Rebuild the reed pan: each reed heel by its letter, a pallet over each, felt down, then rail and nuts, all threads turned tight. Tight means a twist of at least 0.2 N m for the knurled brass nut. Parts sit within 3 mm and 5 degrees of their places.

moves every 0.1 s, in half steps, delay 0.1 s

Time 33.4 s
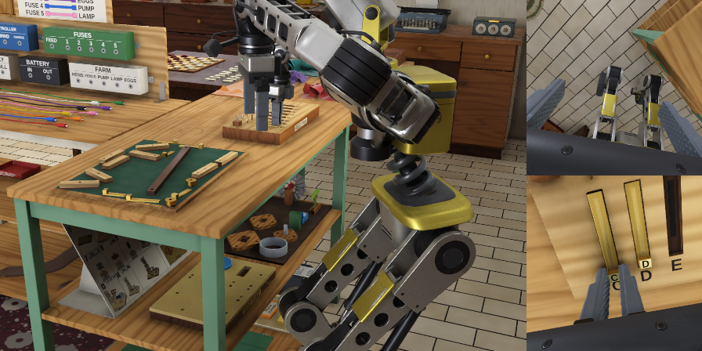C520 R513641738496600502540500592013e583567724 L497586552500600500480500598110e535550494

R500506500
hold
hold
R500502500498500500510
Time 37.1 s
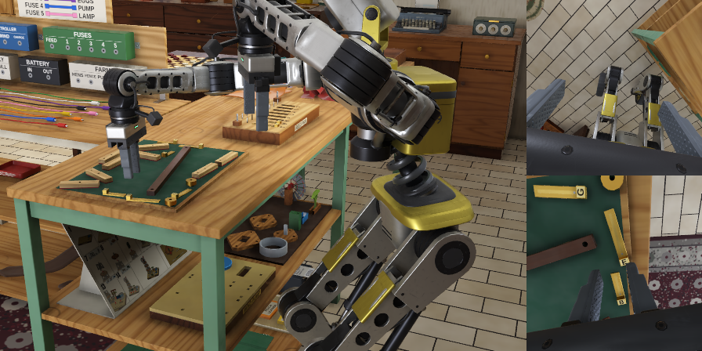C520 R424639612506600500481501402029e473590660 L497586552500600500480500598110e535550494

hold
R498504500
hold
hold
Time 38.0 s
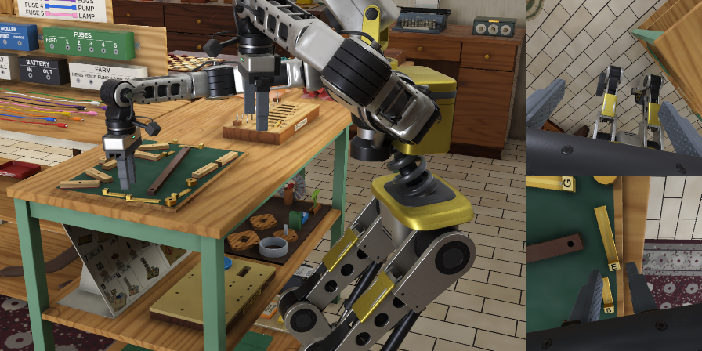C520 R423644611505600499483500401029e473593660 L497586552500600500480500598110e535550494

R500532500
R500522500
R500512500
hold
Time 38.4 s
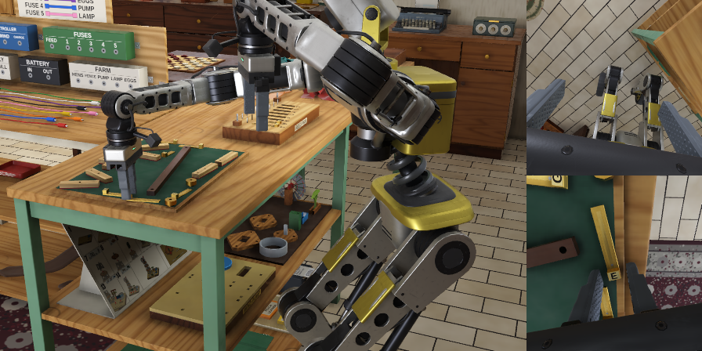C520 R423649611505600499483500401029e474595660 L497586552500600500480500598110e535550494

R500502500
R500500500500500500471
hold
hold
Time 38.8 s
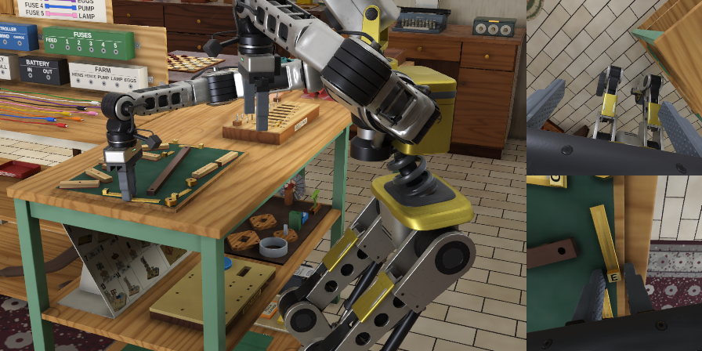C520 R423650611505600499483500401013e474595660 L497586552500600500480500598110e535550494

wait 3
R500490502
R502476504500502500500
R511448518500512500500
R523424533500524500500
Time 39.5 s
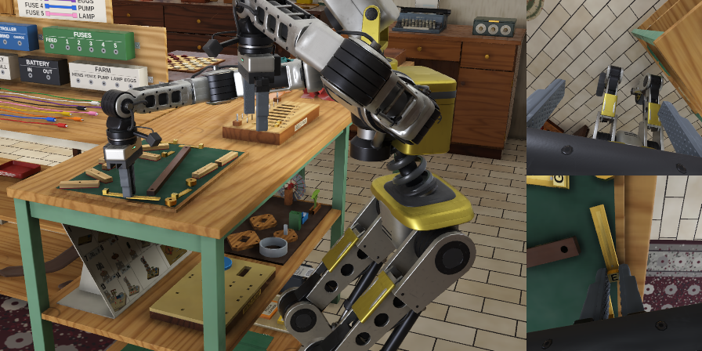C520 R423647611505600499482500402013e474594661 L497586552500600500480500598110e535550494

R540416561500540500500
R557428584500556498500
R569454604500570498500
R575480614500576498500
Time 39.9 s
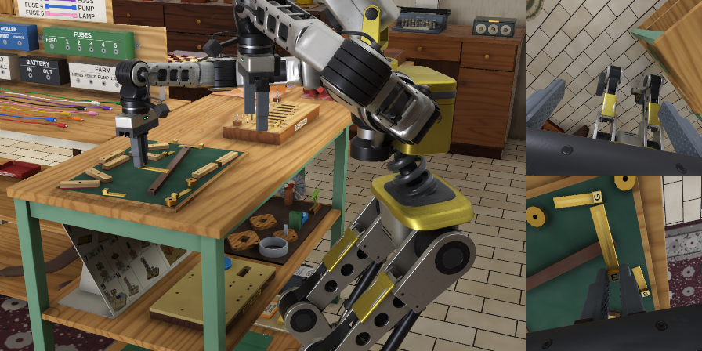C520 R431631623503600497456499410013e475589679 L497586552500600500480500598110e535550494

R578496618500580496500
R578502618500580496500
R578502618500580498500
R578500618500580498500
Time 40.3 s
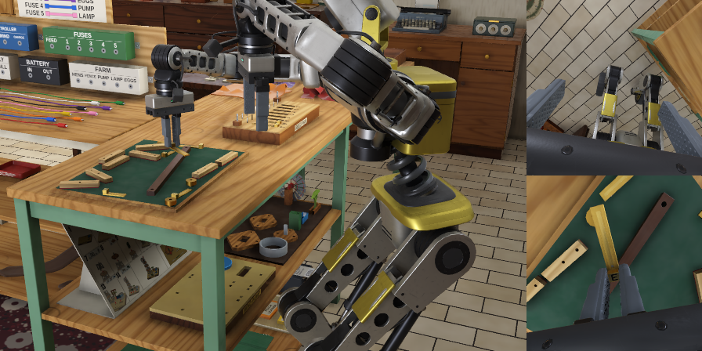C520 R449629651501600495410499455013e494590712 L497586552500600500480500598110e535550494

R577500616500580496500
R577502616500580496500
R578502618500580498500
R578502618500578500500
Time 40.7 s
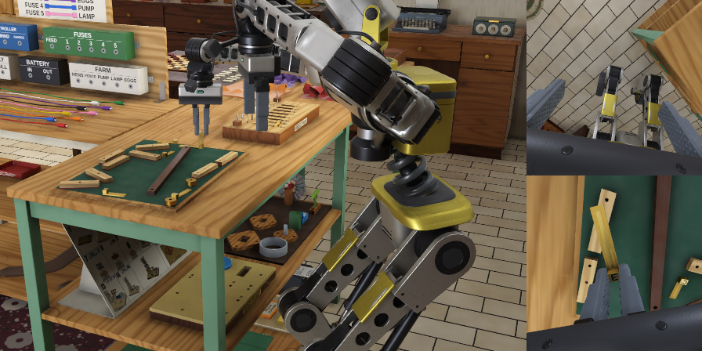C520 R463629673499600495400500506013e513586726 L497586552500600500480500598110e535550494

R577500616500578500500
R575500616500578498500
R576500618500578498500e638458498
R576498618500578500500
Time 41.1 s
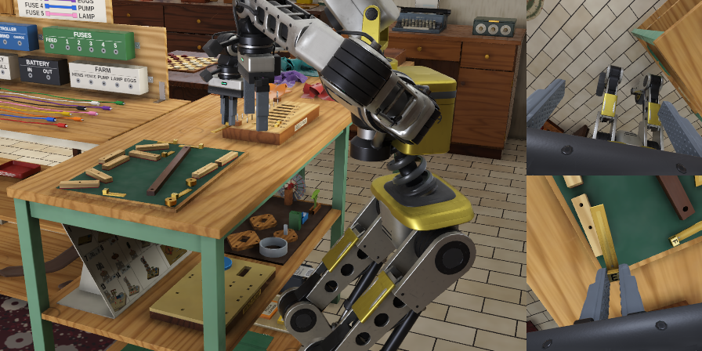C520 R480629698497600496420500560013e545575734 L497586552500600500480500598110e535550494

R578498618500578500500
R578500618502578498500
R576500618502578498500
R575502616502578500500e565490470
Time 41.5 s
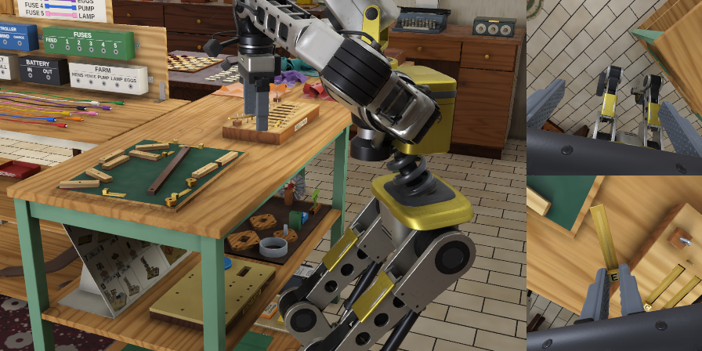C520 R498629727495600498474500597013e575566728 L497586552500600500480500598110e535550494

R573506612500576500500
R567514604500568500500
R552524582502554498500
R538532557502538498500
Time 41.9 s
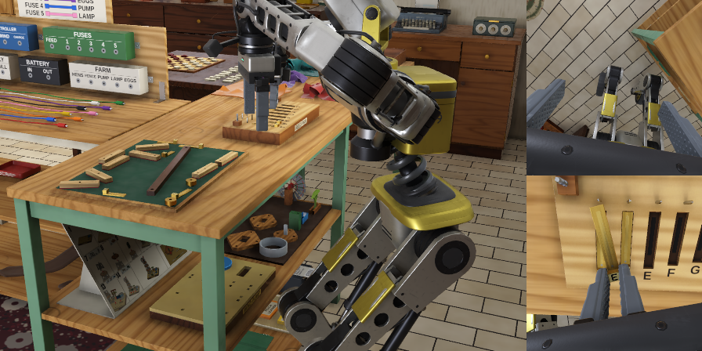C520 R512630747495600500522501598013e582566724 L497586552500600500480500598110e535550494

R521526531502520500500
R508516514502508500500
hold
R498502500500500500500
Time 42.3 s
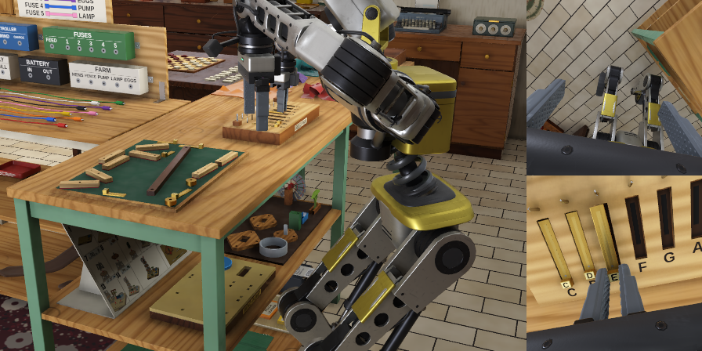C520 R518636756496600502541500591013e583566723 L497586552500600500480500598110e535550494

hold
hold
R500504500
R500510500
R500518500
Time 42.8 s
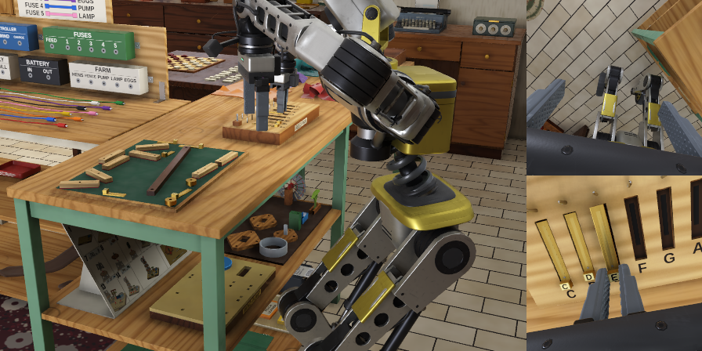C520 R518636756496600502540500591013e583566724 L497586552500600500480500598110e535550494

R500520500500502500500
R500518500e502512502
R500514500
R500510500
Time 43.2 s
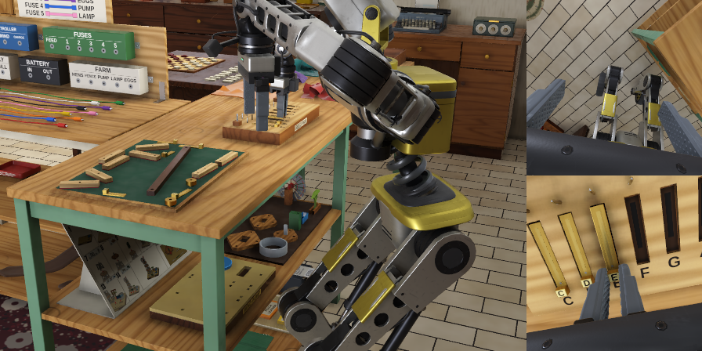C520 R517640756496600502541500591013e583568724 L497586552500600500480500598110e535550494

R500506500
R500506500
R500506500
R500504500
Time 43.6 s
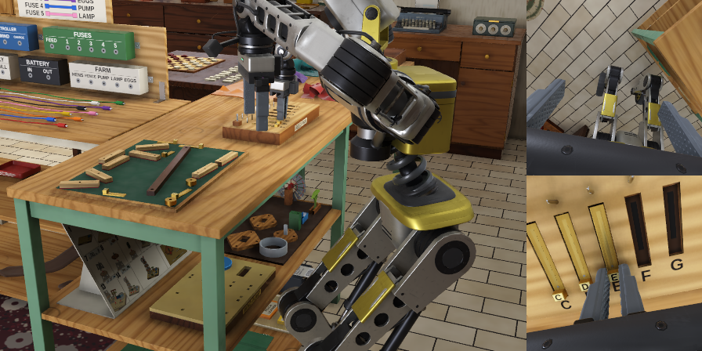C520 R517642756496600502541500591013e582568724 L497586552500600500480500598110e535550494

hold
hold
R500502500500500500510
R500502500500500500509
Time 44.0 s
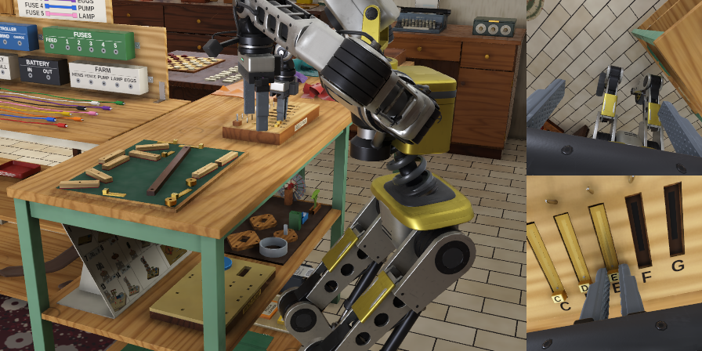C520 R517642756495600502541500591013e583568724 L497586552500600500480500598110e535550494

hold
R500500500
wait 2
R500492500
R498480498
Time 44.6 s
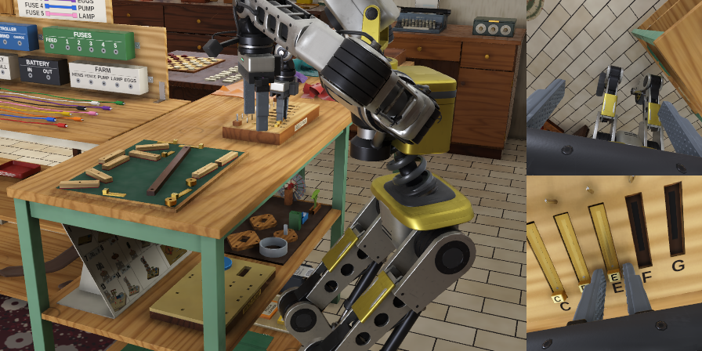C520 R517642756495600502541500591022e583568724 L497586552500600500480500598110e535550494

R488458488500498500500
R471442479500498502500
R449444462500496504500
R426460444502494504500e470498515
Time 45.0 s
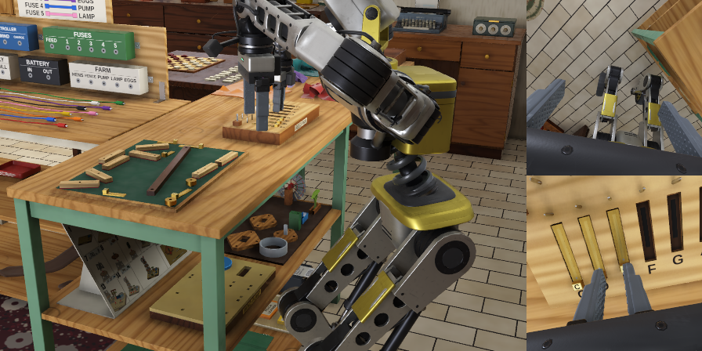C520 R513633753494600503540500592022e582566724 L497586552500600500480500598110e535550494

R406480431502494506500e449506526
R396492423502494506503e433510530
R394498419502492508500e421514530
R393502417502492508504e415522529
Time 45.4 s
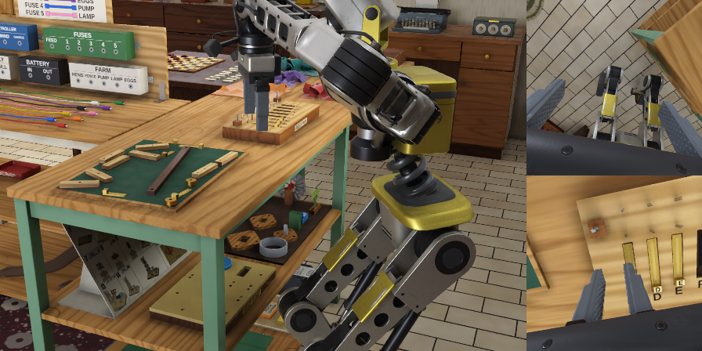C520 R493629737490599504536500593025e572566729 L497586552500600500480500598110e535550494

R392506419502492508500
R394512421502492508500
R400526425502494508500
R410538433502494506500
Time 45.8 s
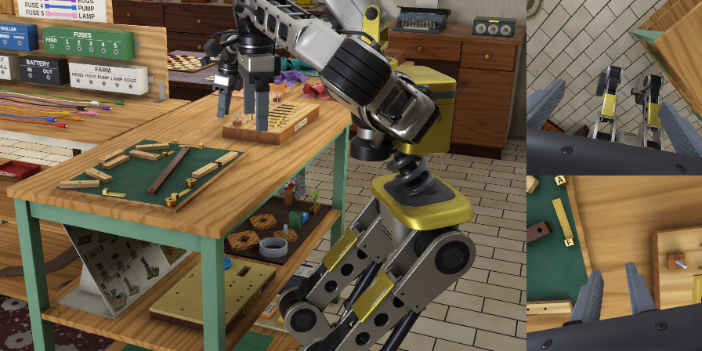C520 R467631718484599505530500595027e546574734 L497586552500600500480500598110e535550494

R430544448500496506500
R453540463500498504500
R475528481
R490516492500498502500
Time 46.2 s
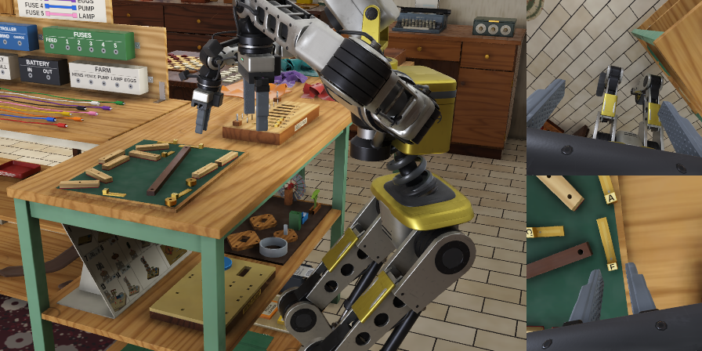C520 R456640709482598505528500596027e533580733 L497586552500600500480500598110e535550494

hold
hold
hold
hold
R500504500
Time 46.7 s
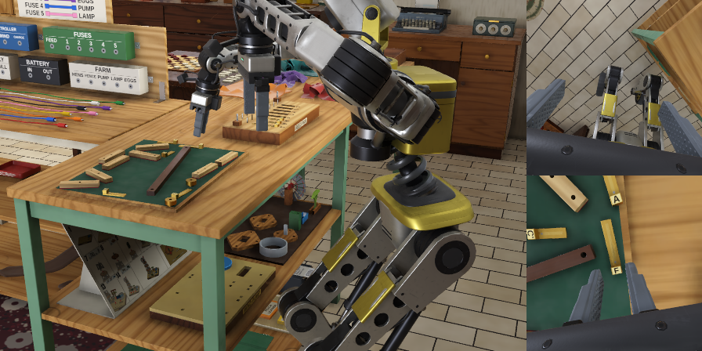C520 R456640709481598505527500596027e533580733 L497586552500600500480500598110e535550494

R500508502
R500518502
R500528500
R500532500
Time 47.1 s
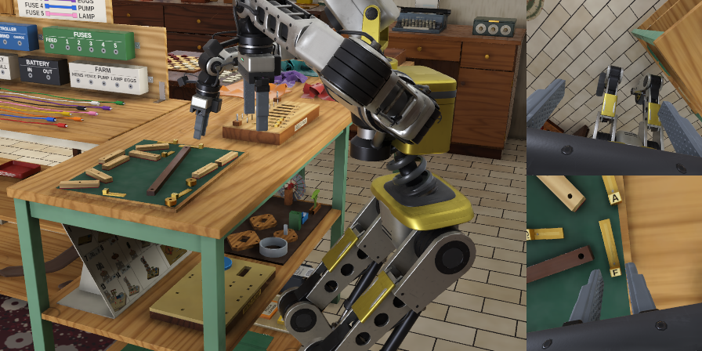C520 R456644709481598505527500596027e533580733 L497586552500600500480500598110e535550494

R500530500
R500522500
R500512500
R500504500
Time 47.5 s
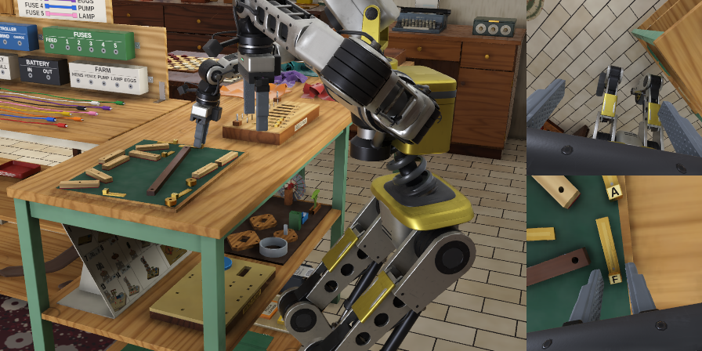C520 R456649709481598505527500596027e532580733 L497586552500600500480500598110e535550494

hold
R500500500500500500473
hold
hold
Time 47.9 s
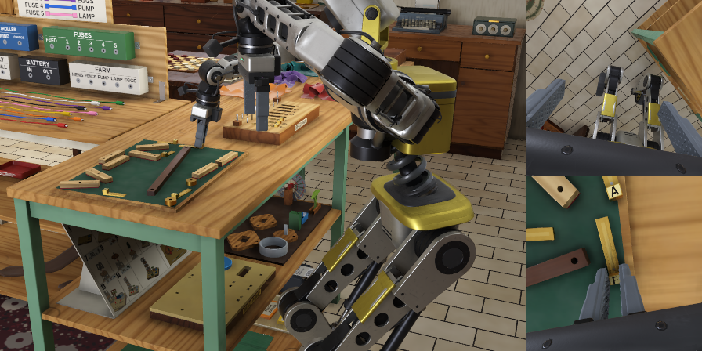C520 R456649709481598505527500596013e532580733 L497586552500600500480500598110e535550494

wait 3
R500494500
R502482502
R510458510500502500500
R523436519
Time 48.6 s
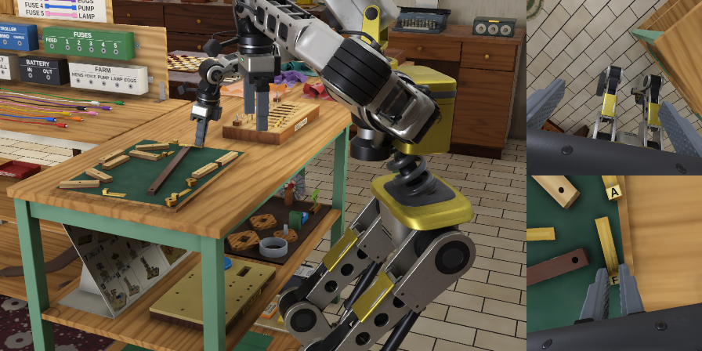C520 R456647710481598505527500596013e532580733 L497586552500600500480500598110e535550494

R543424537500502500500
R562426554500504500500e580468504
R578446570500506500500e594466497
R588470579500506498500e602462489
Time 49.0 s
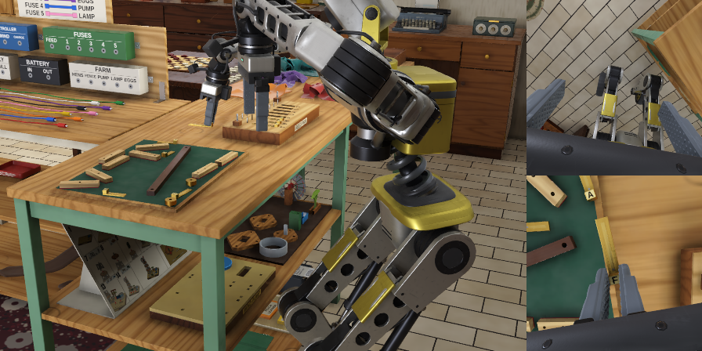C520 R467631719480598506530500596013e550572734 L497586552500600500480500598110e535550494

R593488583500506498500e603464481
R595496583500506500500e597476475
R595500583500506500500e593484471
R595500585500506500500e579490470
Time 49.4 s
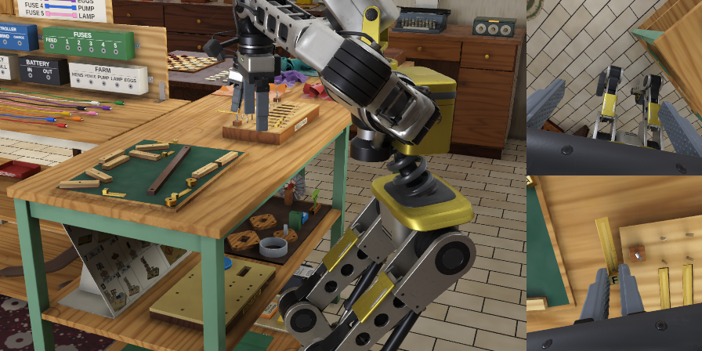C520 R484629735481598506533500594013e566567731 L497586552500600500480500598110e535551494

R595500585500506500500e569496470
R593502583502506500500e559504472
R586510575502506498500
R576518568500504498500
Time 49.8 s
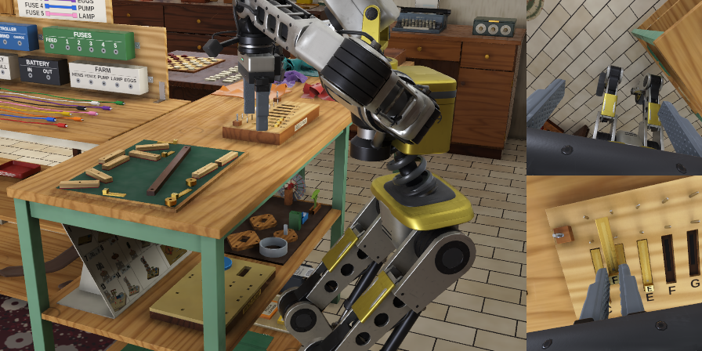C520 R507629755481598508538500593013e584567723 L497586552500600500480500598110e535550494

R558526552500504500500
R539528535
R521522517
R508512508
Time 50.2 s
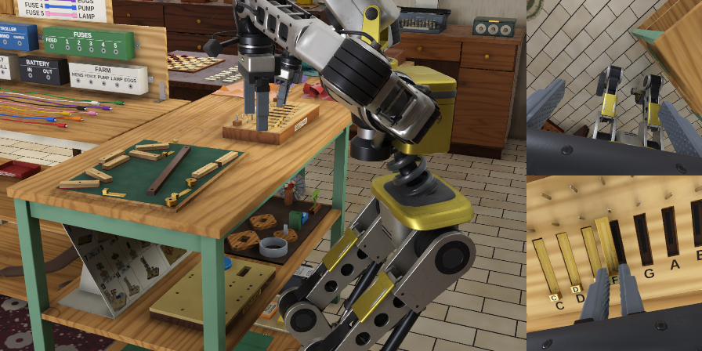C520 R518634765481598508540500592013e588569721 L497586552500600500480500598110e535550494

hold
hold
hold
hold
R500506498
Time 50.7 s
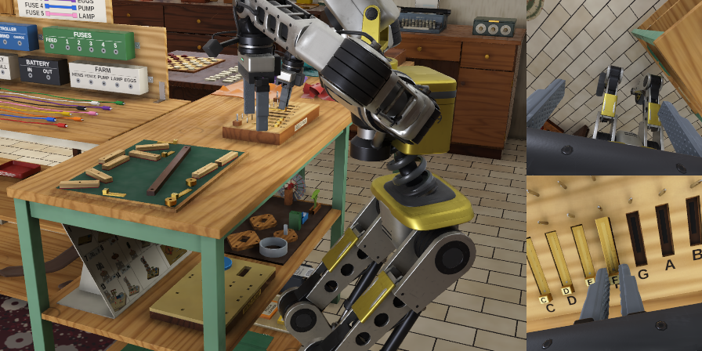C520 R519635765482598508540500592013e588569721 L497586552500600500480500598110e535550494

R500512498
R500516500
R500520500
R500518500
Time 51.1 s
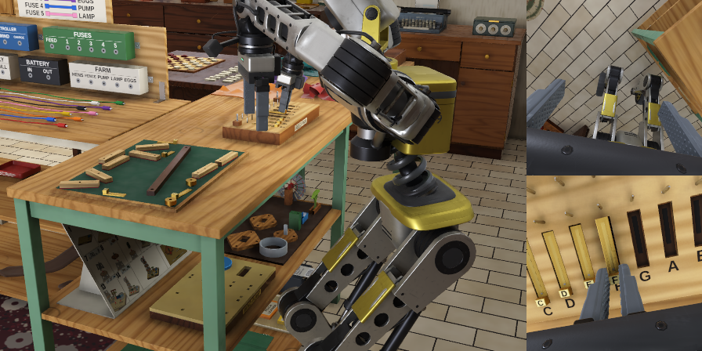C520 R519638765482598508540500592013e588569722 L497586552500600500480500598110e535550494

R500514500
R500508500e500510502
R500506500
R500506500
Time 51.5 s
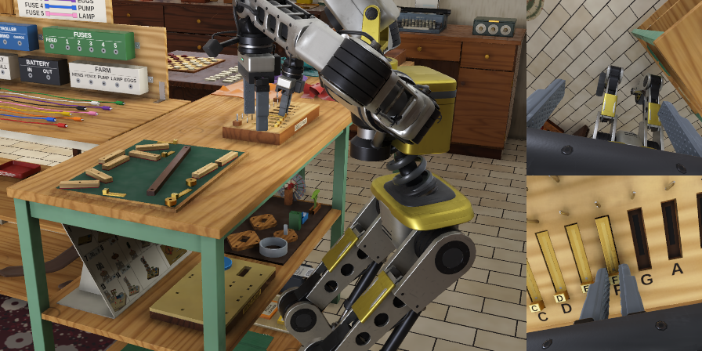C520 R519641765482598508540500592013e587571722 L497586552500600500480500598110e535550494

R500508500
hold
hold
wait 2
R500502500500500500510
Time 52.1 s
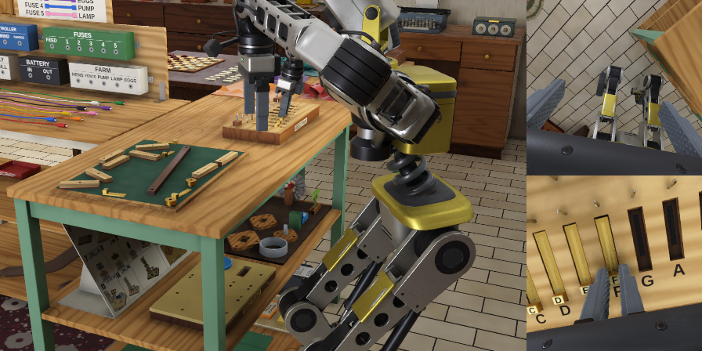C520 R519642765482598508540500592013e587571722 L497586552500600500480500598110e535550494

R500502500500500500509
hold
hold
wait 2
R498490500
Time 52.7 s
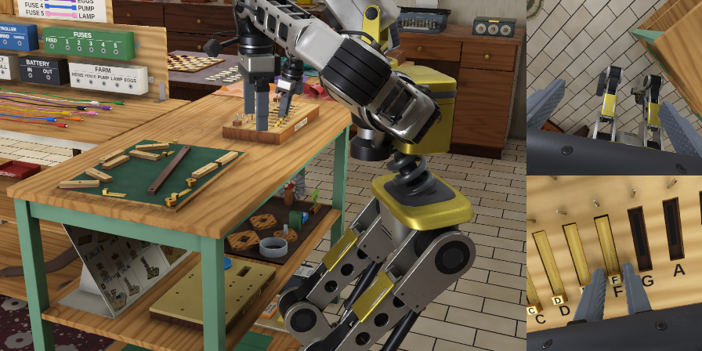C520 R519642765482598508540500592022e587571722 L497586552500600500480500598110e535550494

R496478496
R488456484
R475438471500502498500
R458446449
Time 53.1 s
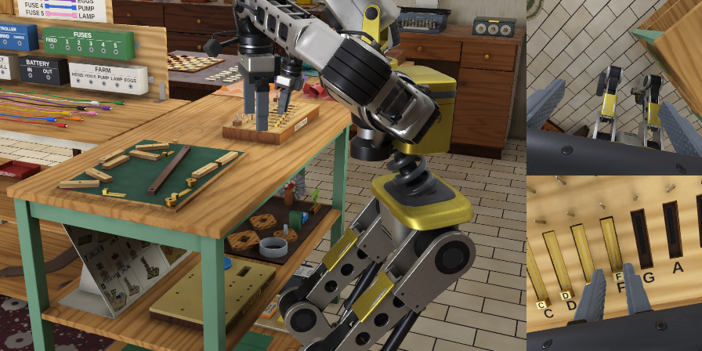C520 R517637764481598508540500592022e587569722 L497586552500600500480500598110e535550494

R440466430498502496500e476484511
R427484414e463492519
R421496404498502496500e449492526
R421500400498502496500e439494528
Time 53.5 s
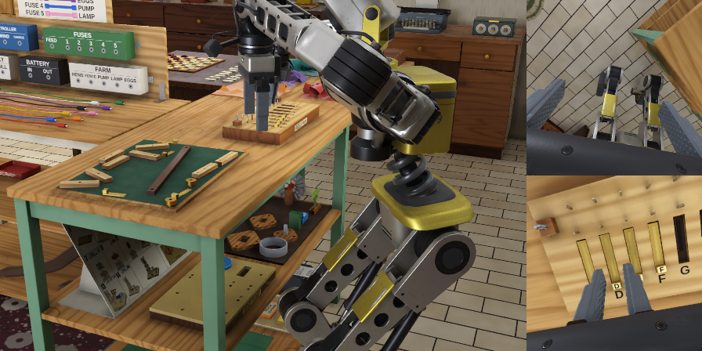C520 R503629747484598508542499591022e579564725 L497586552500600500480500598110e535550494

R423500398496502496500e429502530
R427500398496502496500e423512530
R429502396498502496500
R431502394498502496500
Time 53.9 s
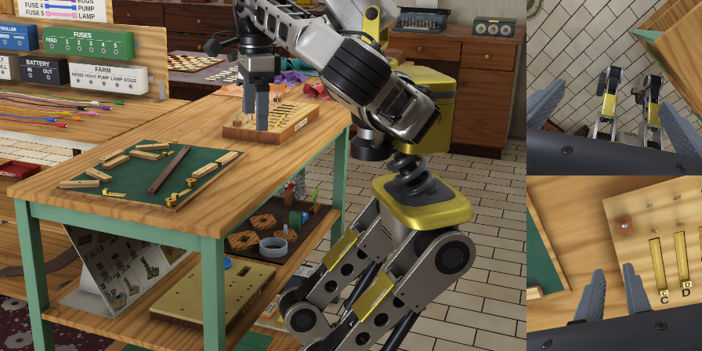C520 R489628728487599506543500590022e567565730 L497586552500600500480500598110e535550494

R435500392
R439500392498502498500
R443500392498504496500
R447500390498504496500
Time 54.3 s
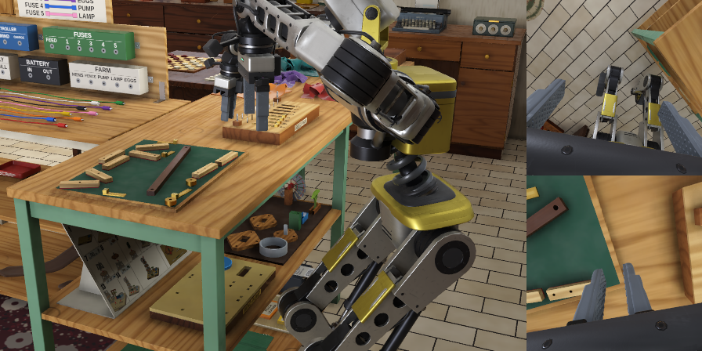C520 R473629702490599505544500590022e538576734 L497586552500600500480500598110e535550494

R451500385498502496503
R455500383496502496500
R458500381e380558442
R462500379498502498500e386544429
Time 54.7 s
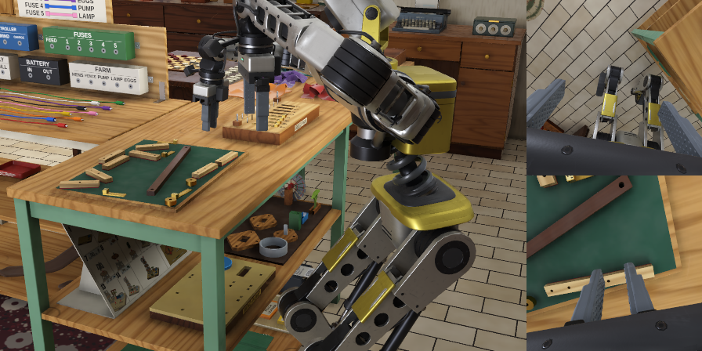C520 R463629677494600503546500589025e512590725 L497586552500600500480500598110e535550494

R466502377498502496500e394526421
R468502377498502496500e406508419
R470500377498502496500e416480418
R474502375e425478414
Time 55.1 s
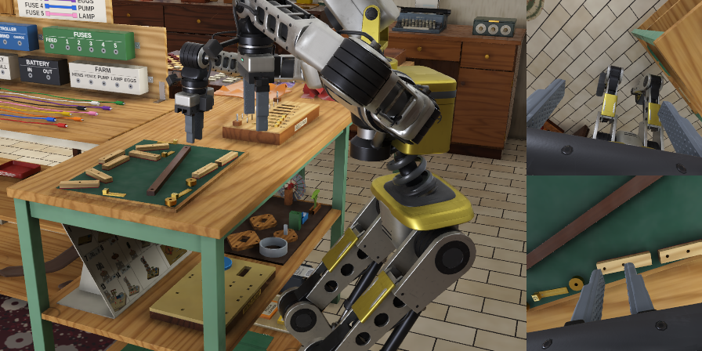C520 R457629654496600503548500588025e495593712 L497586552500600500480500598110e535550494

R476508377496502498500e435494406
R478524381496502496500e447506406
R481538391e459514409
R485546412498500498500e474520427
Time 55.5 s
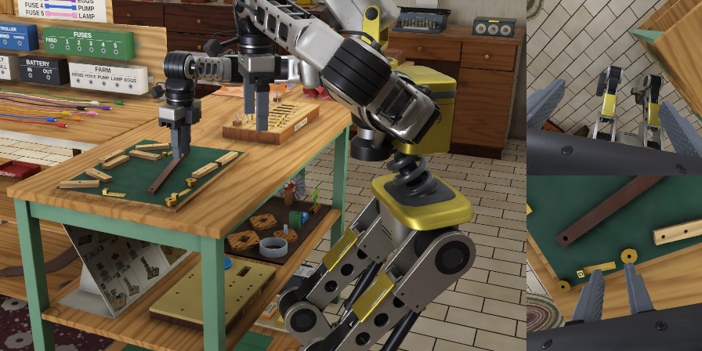C520 R452631628499600501549499587025e480591692 L497586552500600500480500598110e535550494

R492548440e487522450
R495534468e495518474
R498518488
R500508498
